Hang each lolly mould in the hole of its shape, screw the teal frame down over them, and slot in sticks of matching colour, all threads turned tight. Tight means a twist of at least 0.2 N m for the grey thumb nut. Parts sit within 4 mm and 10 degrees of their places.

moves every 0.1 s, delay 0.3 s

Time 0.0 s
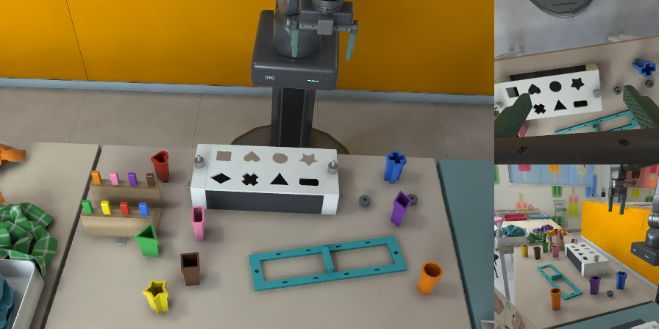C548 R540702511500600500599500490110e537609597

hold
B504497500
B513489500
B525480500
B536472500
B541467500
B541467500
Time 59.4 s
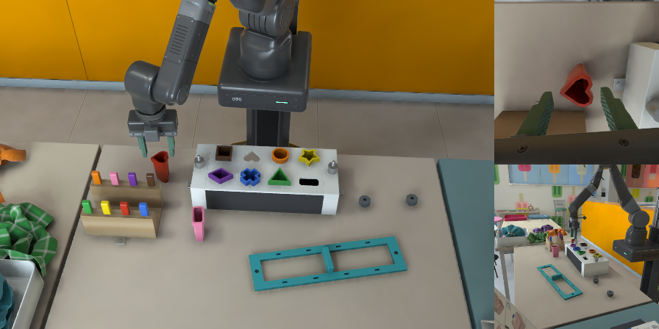C548 R443763489500600500600500504056e481629525

R501500501
R501499501500500501485
hold
hold
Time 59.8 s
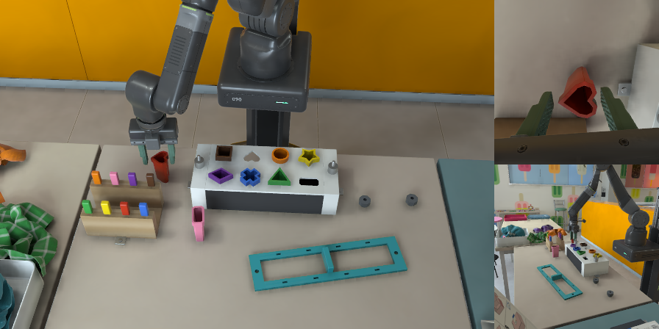C548 R443768489500600500600500504056e480631523

hold
hold
hold
R501500501500500500497
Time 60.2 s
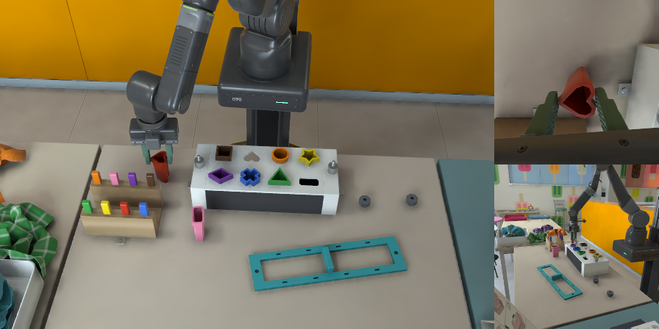C548 R443768489499600500600501504043e480631523

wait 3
R501491502
R502480502
R503464501500502500500
R506450500500505500500
R515444501500511500500
R524447501500518500500
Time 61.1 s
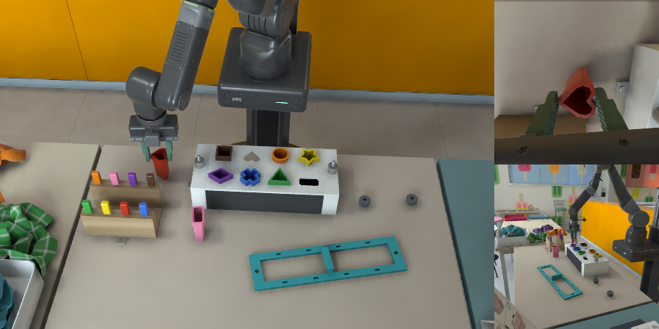C548 R444762489500600500600500504043e483626529

R535464501500528500500
R543482502500535499500
R547494502500538499500
R547499502500539500500
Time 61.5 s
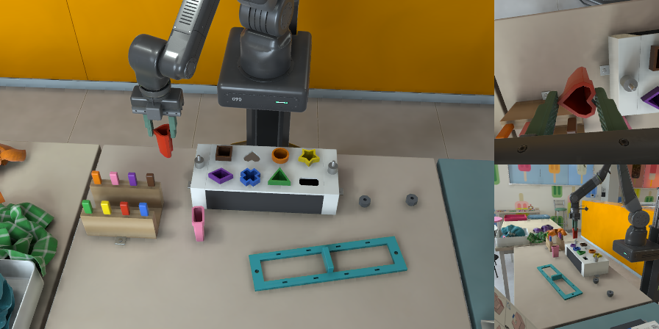C548 R451739489499600500598501482043e495617544

R547500502500539500500
R547500501500539500500
R547502501499539499500
R547504502499539499500
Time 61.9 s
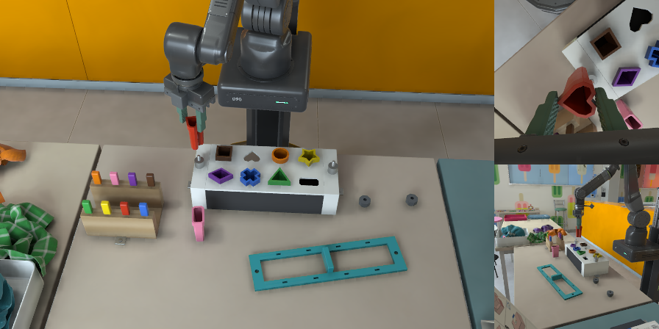C548 R474737491499600500567501426043e504613550

R544508502500537499500
R539513501500533500500
R526516501500522500500
R512516501500510499500
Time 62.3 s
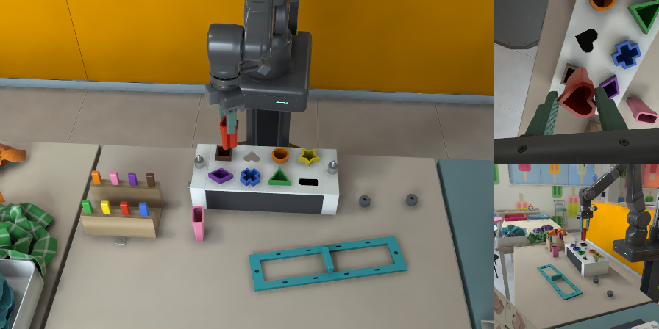C548 R494739492500600500516500401043e511612552

R503510500499504499500
hold
hold
hold
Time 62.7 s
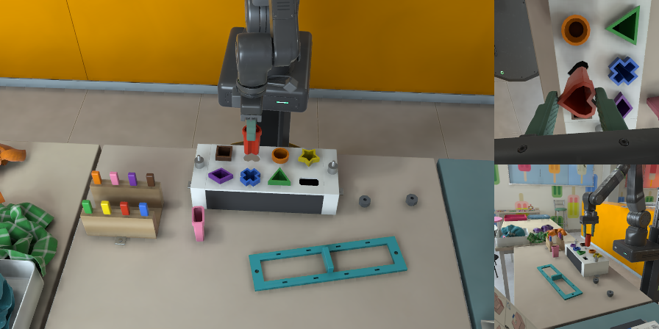C548 R501745492500600500495500400043e514614548

hold
hold
hold
R499499500
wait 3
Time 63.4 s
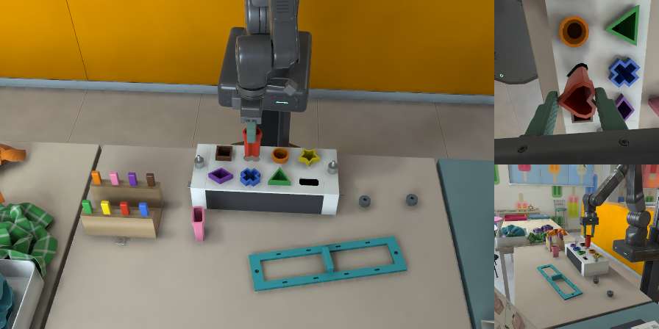C548 R501745492500600500495500400043e513614548

R500505500501499500500
R500511500502499500500
R500516500
R500518501
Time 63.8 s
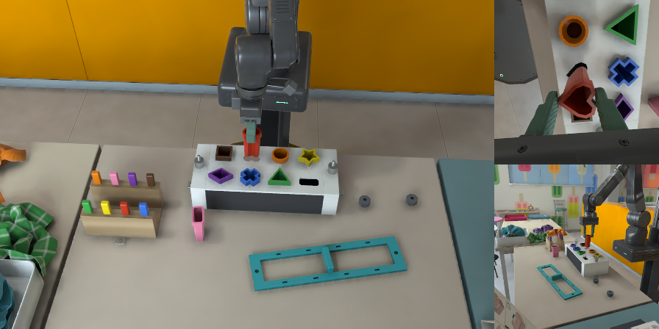C548 R501746491500600501496501400043e514614547

R500523501
R500526501
R500524500
R500519500
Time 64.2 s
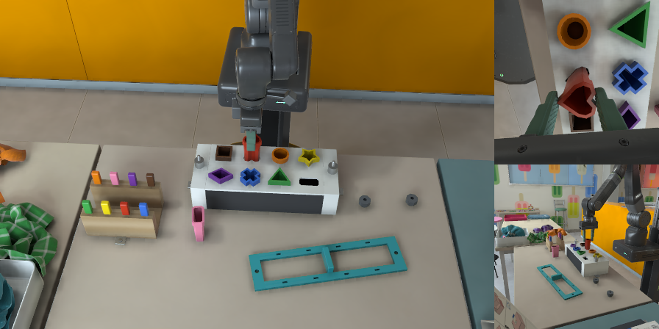C548 R501756491500600502496502400043e514617538

R500513501
R500509501
hold
R500501501
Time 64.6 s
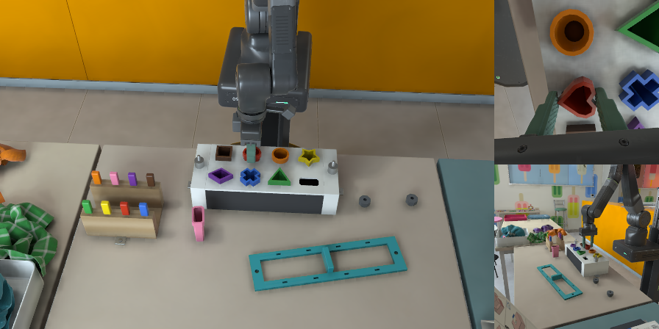C548 R501763491500600502496502400043e515622530

hold
hold
R500501501501500500505
hold
hold
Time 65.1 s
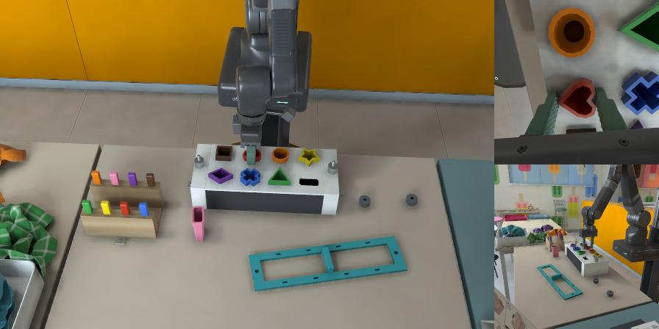C548 R501764491500600501496501400043e515622529

R500501501500500500500
R500497500
R500490500
R497481496
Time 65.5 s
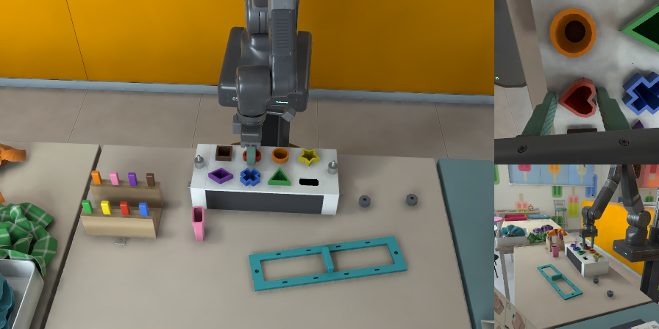C548 R501764492500600501496501400048e515622529

R493473490500499500500
R485476479500497500515
R476488465500495500500
R469498456500494500500
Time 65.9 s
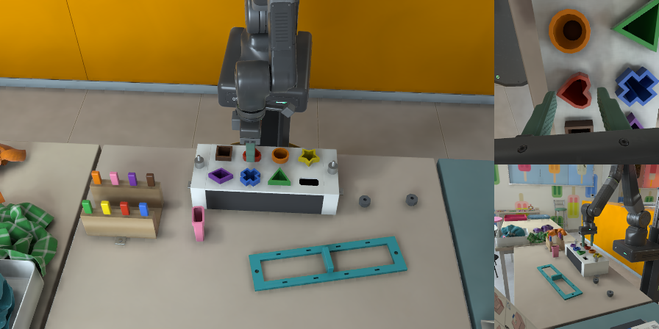C548 R499755488500600501497501400048e514619535

R467500452500493500500
R467500452499493500500
R467501453499493500500
R468504455499494500500
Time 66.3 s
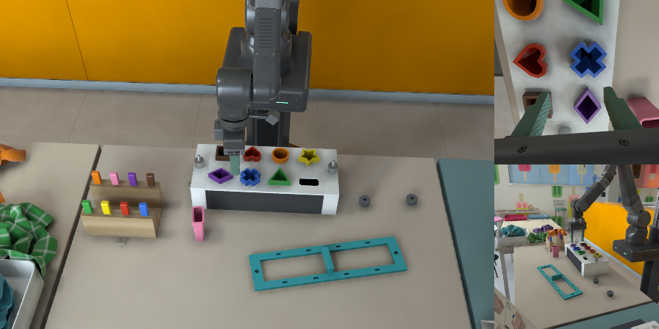C548 R488754471500600501505501400063e508624526

R471508457499494501500
R478511467499495501500
R487512482
R495509494499499500500
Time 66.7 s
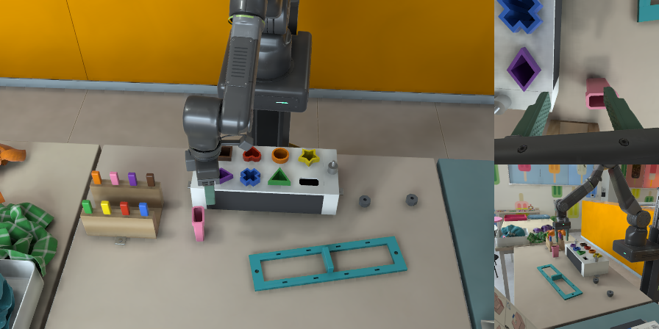C548 R473756448500600501516501401063e500634512

R499504499
hold
hold
hold
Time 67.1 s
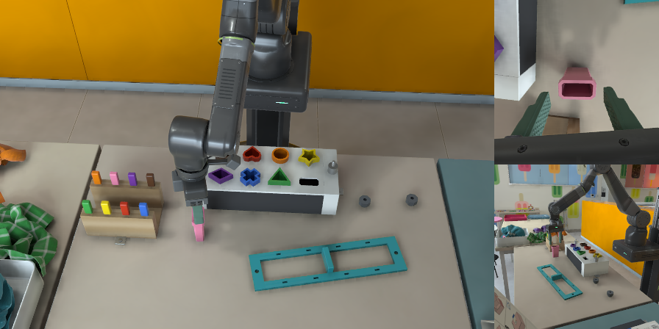C548 R471760445500600500518500402063e498639508

hold
R501499501
R502499501
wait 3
R500503501500503500500
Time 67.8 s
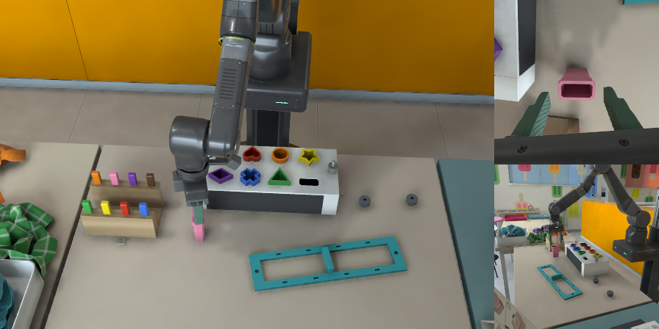C548 R471760445500600500518500402063e498638508

R499507501500506500500
R499512501500507500500
R499514501500506500500
R500514501500504500500
R500510501
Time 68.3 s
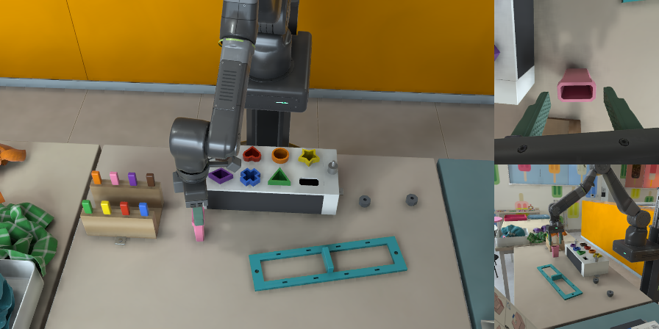C548 R471763445500600500510500401063e498640506

R501505501
hold
hold
R500499501500500500484
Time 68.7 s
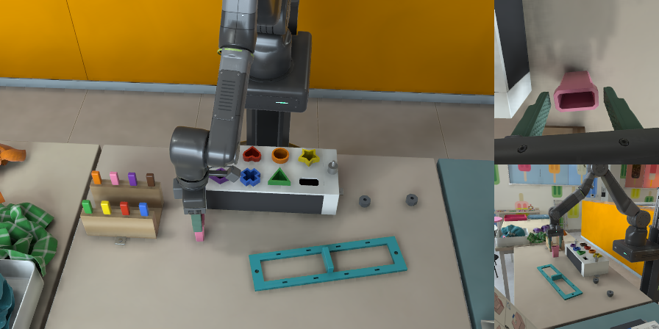C548 R471768445500600500507500400063e497642504

hold
hold
hold
hold
hold
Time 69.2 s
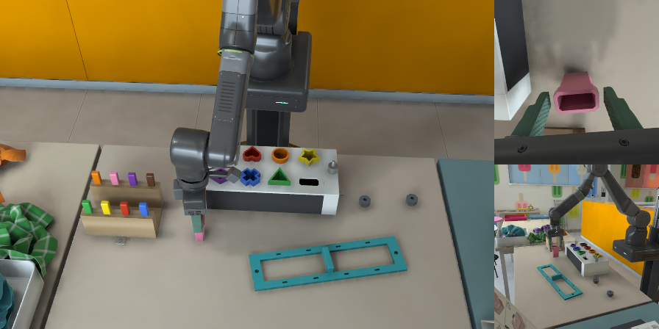C548 R471768445500600500507500400050e497642504

R500492501500500500497
R501481501
R503466502500498500500
R506454503500496500500
R514449506500491500500
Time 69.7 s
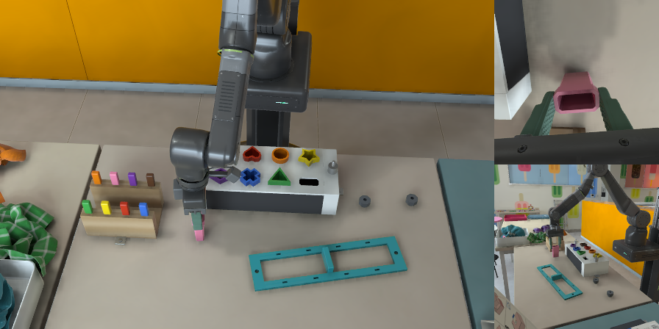C548 R471765445500600500507500400050e498641506

R524453509500485500500
R537469514500477500500
R548485518500471500500
R554495521500467500500
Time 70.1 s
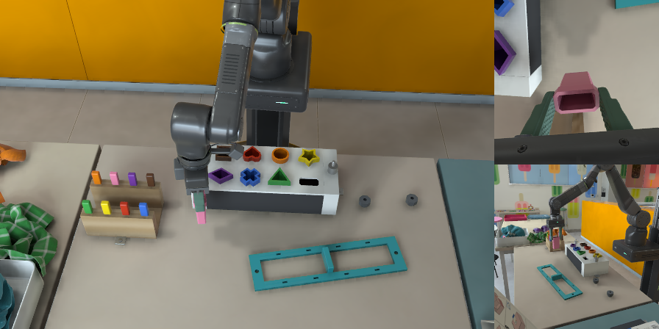C548 R475746447500600500517500402050e502630517

R555499522500465500500
R555500522500465500500
R556499521500465499500
R556499522501465499500
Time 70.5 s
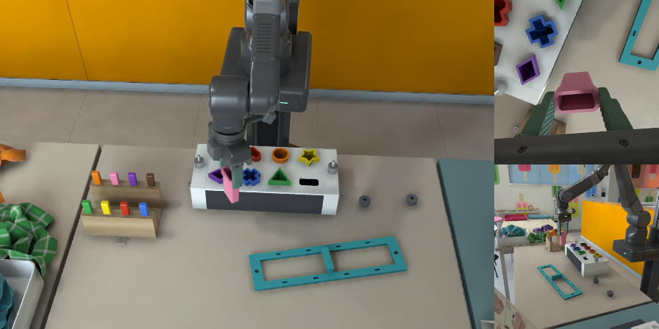C548 R499740456500600500564500423050e513623527

R554500521500465500500
R549502519500468500500
R542505517500474499500
R527509511500484499500
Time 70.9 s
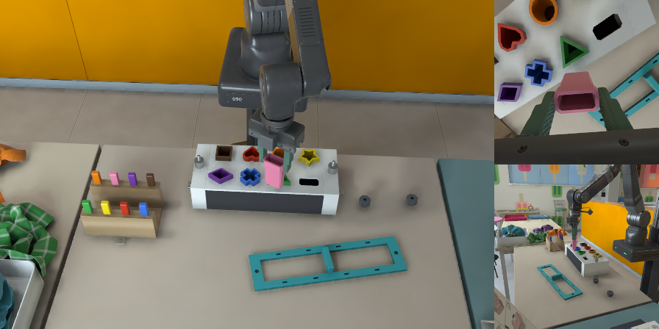C548 R520740464500600500592500461050e523620535

R512511506500492499500
R503508502
hold
hold
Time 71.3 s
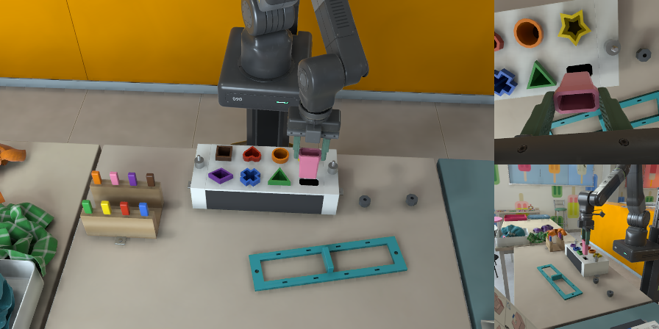C548 R536744471500600500600500495050e528620536

R499499501500500500500
R499500501
R499505500
R500511500500500501500
R500515500
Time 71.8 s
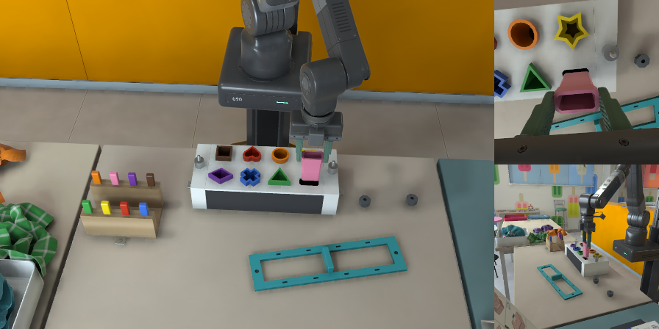C548 R536745471500600500600500495050e529620536

R500518501
R499523501
R499526501
R499523501
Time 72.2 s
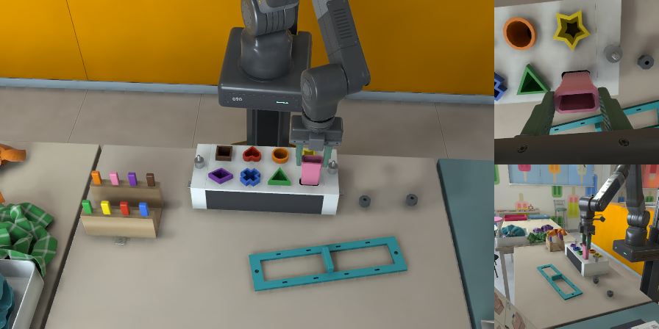C548 R536751470499600500600501495050e531623531

R499518501
R500513501
R500509501
R500504501
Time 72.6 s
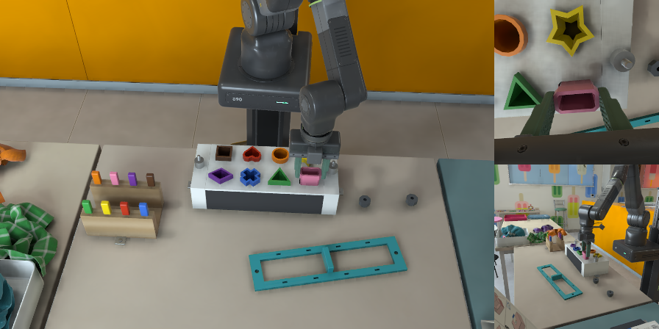C548 R536761470499600500600501495050e533628524

hold
hold
R500501502500500500505
hold
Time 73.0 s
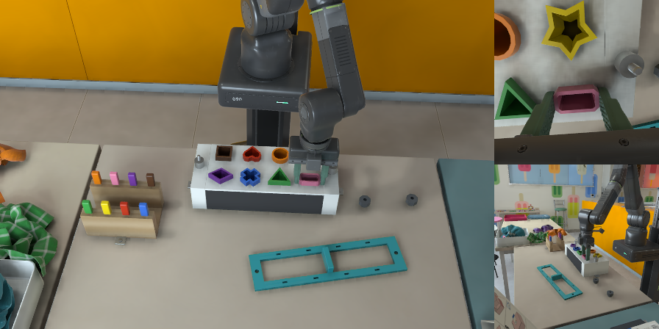C548 R536764470499600500600501495050e534629522

hold
hold
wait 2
R500496501
R500488501
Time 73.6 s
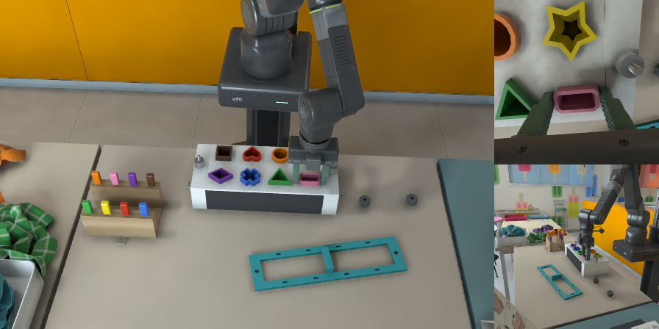C548 R536764470500600500600500495055e534629522

R500478498
R501473493500499500500
R503478480500497500478
R507489462500494500500
R510498448500493500500
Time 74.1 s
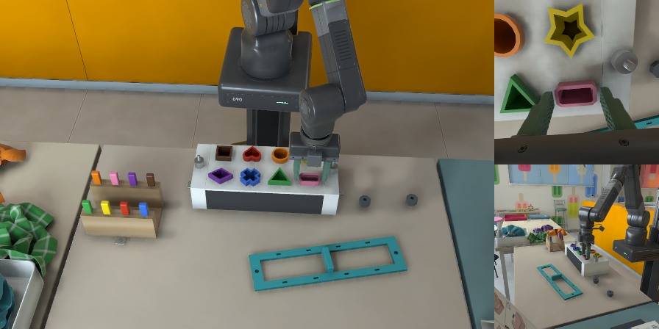C548 R537756469499600500600501496055e532626527

R510500442500492500500
R510503441500492499500
R510508442499492499500
R509520452499493500500
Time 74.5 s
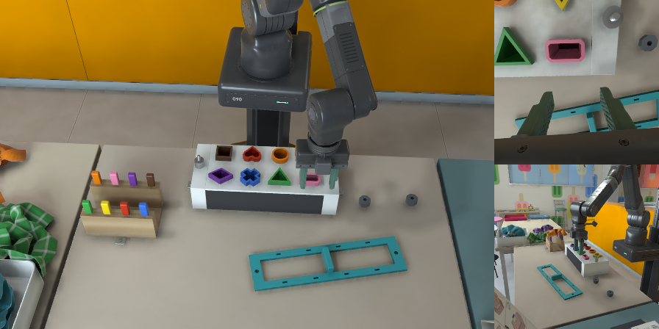C548 R541754448499600500600501506040e534633517

R506537469499495500500
R503541484
R500531494
R500516499
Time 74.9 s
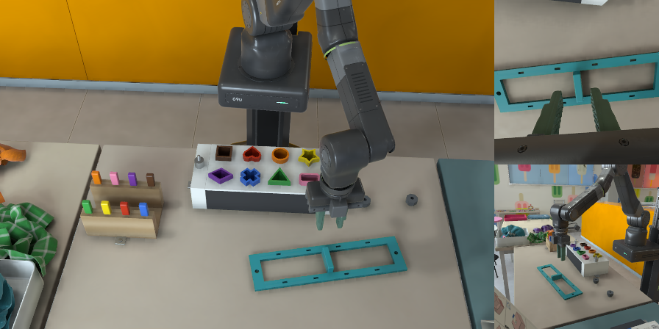C548 R545760428499600501599501515033e538649501

R499506501
hold
hold
hold
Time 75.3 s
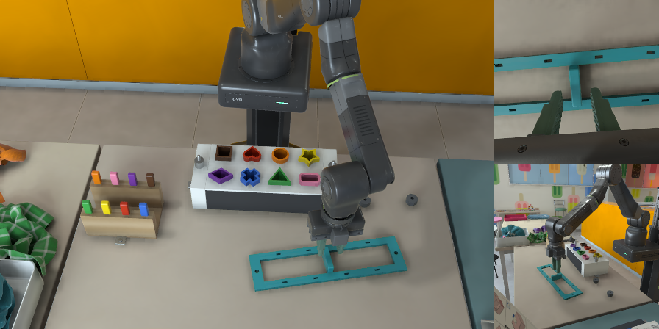C548 R545772425500600500599500516033e539655497

hold
hold
R499499501
R498499501
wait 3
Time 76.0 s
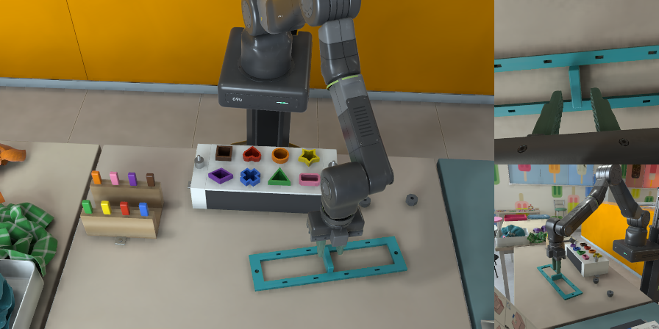C548 R545772425500600500599500516033e539655497

R500506501
R499512501
R499517501501500499500
R499517500
R499515500
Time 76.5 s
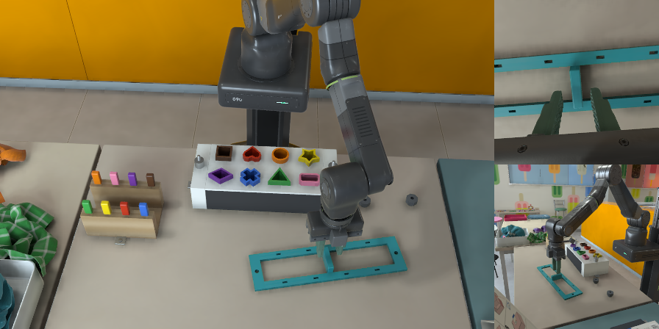C548 R545775425500600500599500516033e539656496

R499512501
R500506502
hold
R499499501
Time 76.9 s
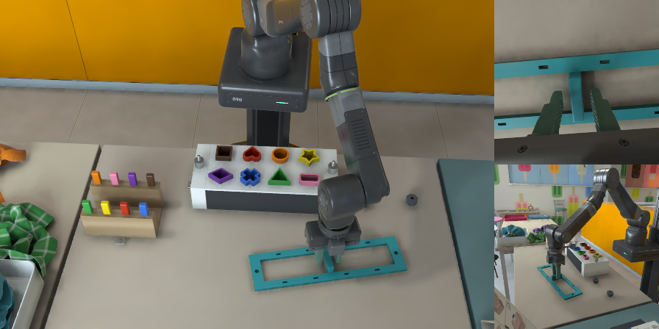C548 R545782425501600501599499516033e540661493

R499499501499500500475
hold
R500499501500500500500
hold
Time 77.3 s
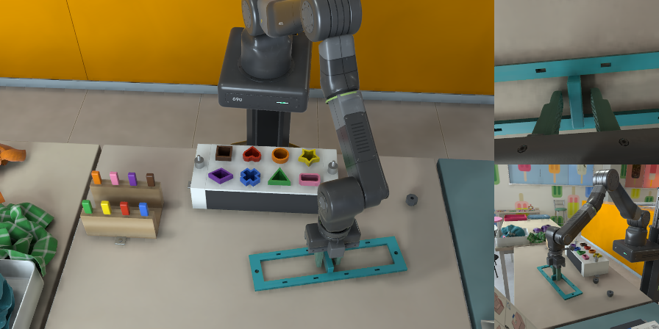C548 R545783425500600500599500516033e540661493

hold
hold
hold
hold
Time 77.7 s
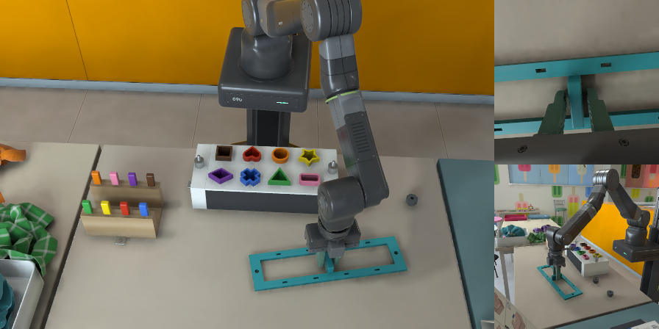C548 R545783425500600500599500516013e540661493

R499492501
R499482501
R498469503
R496459505
R494455509500501500500
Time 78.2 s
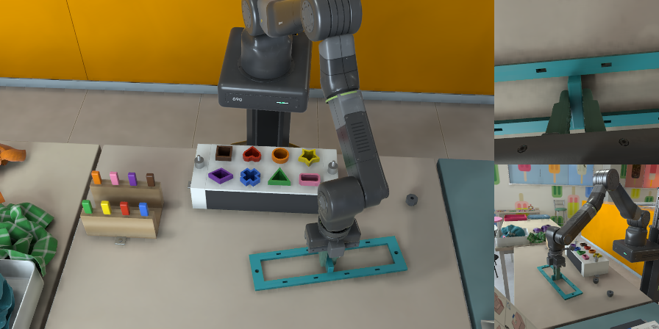C548 R545781425500600500599500516013e539659494

R491457515500502500500
R487462522500502500500
R483468528500503500500
R480477534500503500500
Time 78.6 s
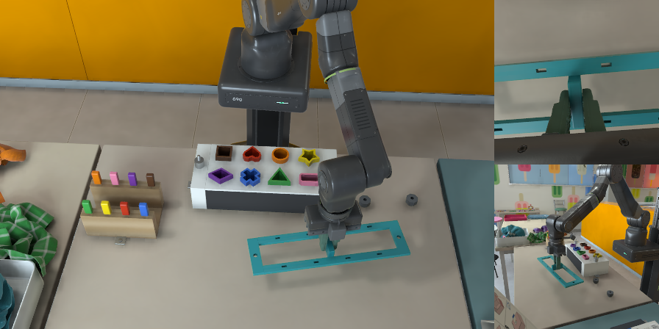C548 R543762429500600500599500515013e536647503

R477486538500504500500
R476493539501504500500
R476497540501504500500
R476498540500504501500
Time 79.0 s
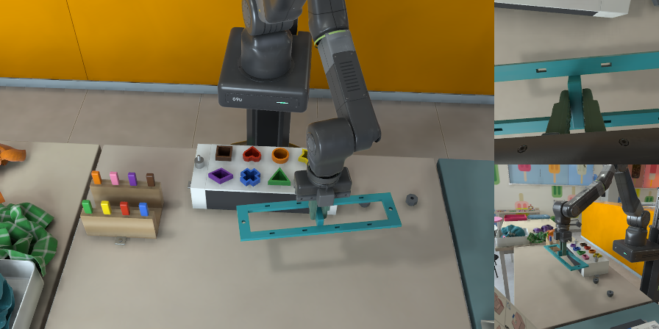C548 R534752443501600500600500510013e530634514

R476498540500504501500
R476498540500504500500
R476498540500505500500
R477498540500505500500
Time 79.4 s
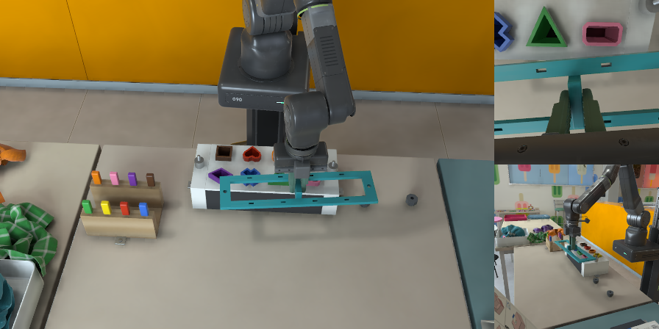C548 R525751458500600500600500504013e525626524

R478498537500504500500
R483498528
R489498519501502500500
R495499510
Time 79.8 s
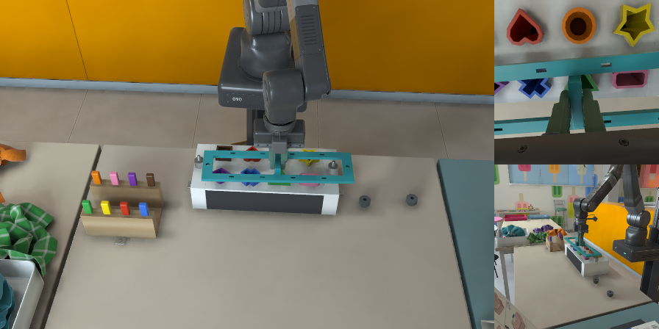C548 R513751476500600499600500497013e519620534

hold
hold
hold
hold
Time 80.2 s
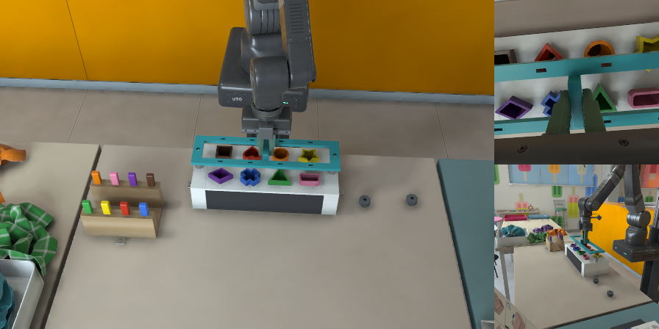C548 R510751481500600500600500495013e518618537

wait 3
R500503501
R500507501
R500508500
R500507500
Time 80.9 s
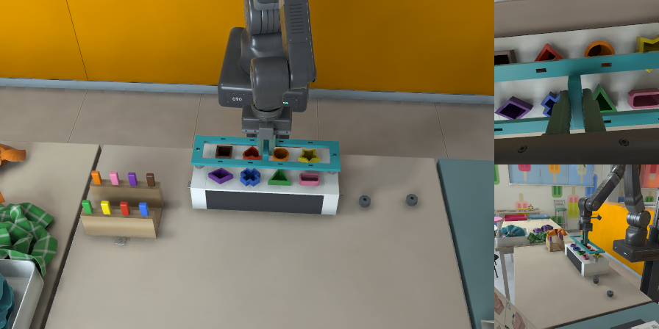C548 R510752481500600500600500495013e518619536

R500507501
R500508501
R500507501
R500506501
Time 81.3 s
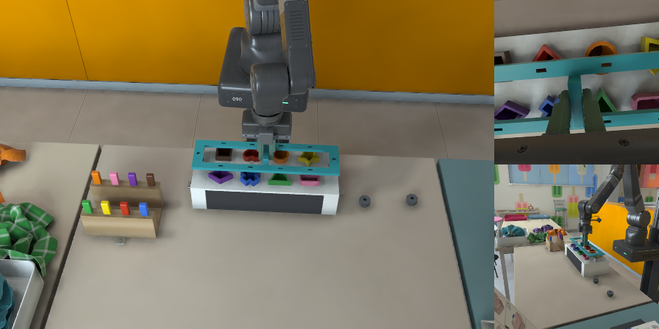C548 R510755481500600500600500495013e518620533

R500504501
hold
hold
R500500501500500500517
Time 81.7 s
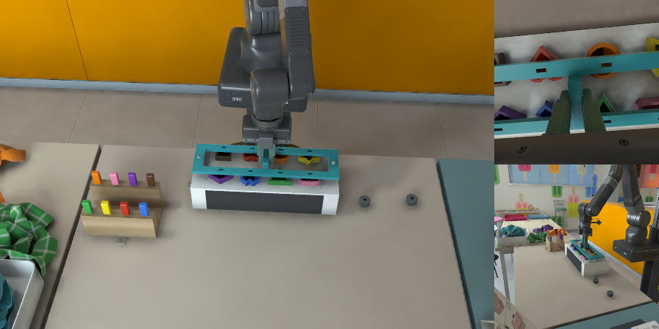C548 R510758481500600500600500495013e519622530

hold
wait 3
R499500501
R499495501
R500487501
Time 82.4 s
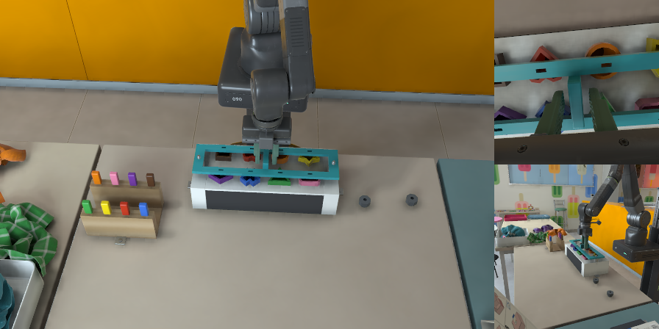C548 R510758481500600500600500495030e519622530

R503480500499498500500
R508475499499495500500
R520478498500489500513
R535489496500481500500
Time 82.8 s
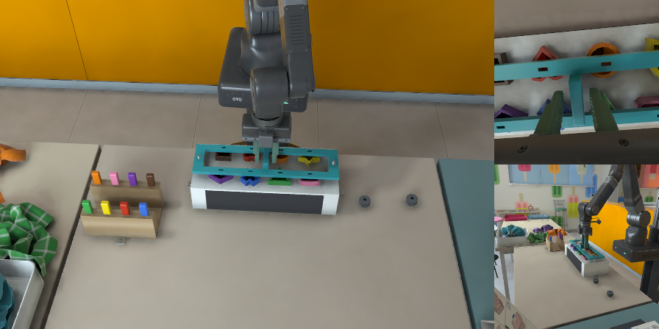C548 R510755481500600500600500495030e518620534

R548498494500473500500
R556500493500469500500
R560500493500467500500
R561500492500466500500
